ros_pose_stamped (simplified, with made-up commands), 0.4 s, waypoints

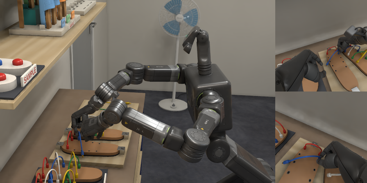R 630 159 75, 5 24 -97, 98 -22 0, 0, tips 15 39 126, 16 56 126, 6 44 74, -10 40 66, -22 39 59. L 554 324 151, -7 -47 -88, -99 15 0, 9, tips 15 -29 124, 15 -64 125, 6 -43 74, -10 -40 66, -22 -39 59. Base. Camera 469 1746 911, -6 -93 -37, -100 5 3
right_pose: {position: {x: 0.6300, y: 0.1587, z: 0.0754}, orientation: {x: -0.775, y: -0.619, z: -0.096, w: 0.078}}
right_gripper: {position: 0.0000}
right_thumb: {thumb_x: 0.0155, thumb_y: 0.0393, thumb_z: 0.1256}
right_index: {index_x: 0.0164, index_y: 0.0556, index_z: 0.1265}
right_middle: {middle_x: 0.0065, middle_y: 0.0436, middle_z: 0.0739}
right_ring: {ring_x: -0.0097, ring_y: 0.0402, ring_z: 0.0660}
right_little: {little_x: -0.0216, little_y: 0.0388, little_z: 0.0595}
left_pose: {position: {x: 0.5545, y: 0.3236, z: 0.1510}, orientation: {x: 0.633, y: -0.735, z: 0.159, w: 0.183}}
left_gripper: {position: 0.0093}
left_thumb: {thumb_x: 0.0146, thumb_y: -0.0294, thumb_z: 0.1240}
left_index: {index_x: 0.0153, index_y: -0.0640, index_z: 0.1250}
left_middle: {middle_x: 0.0058, middle_y: -0.0434, middle_z: 0.0740}
left_ring: {ring_x: -0.0099, ring_y: -0.0405, ring_z: 0.0660}
left_little: {little_x: -0.0217, little_y: -0.0390, little_z: 0.0594}
base: {forward: 0.0000, left: 0.0000, turn_left: 0.000}

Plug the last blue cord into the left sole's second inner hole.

right_pose: {position: {x: 0.6300, y: 0.1563, z: 0.0560}, orientation: {x: -0.776, y: -0.619, z: -0.095, w: 0.078}}
right_thumb: {thumb_x: 0.0159, thumb_y: 0.0501, thumb_z: 0.1214}
right_index: {index_x: 0.0179, index_y: 0.0433, index_z: 0.1224}
right_middle: {middle_x: 0.0065, middle_y: 0.0436, middle_z: 0.0699}
right_ring: {ring_x: -0.0097, ring_y: 0.0403, ring_z: 0.0623}
right_little: {little_x: -0.0210, little_y: 0.0397, little_z: 0.0562}
left_pose: {position: {x: 0.5545, y: 0.3233, z: 0.1510}, orientation: {x: 0.633, y: -0.735, z: 0.159, w: 0.183}}
left_thumb: {thumb_x: 0.0145, thumb_y: -0.0295, thumb_z: 0.1240}
left_index: {index_x: 0.0150, index_y: -0.0641, index_z: 0.1250}
left_middle: {middle_x: 0.0057, middle_y: -0.0433, middle_z: 0.0734}
left_ring: {ring_x: -0.0098, ring_y: -0.0407, ring_z: 0.0656}
left_little: {little_x: -0.0215, little_y: -0.0389, little_z: 0.0594}
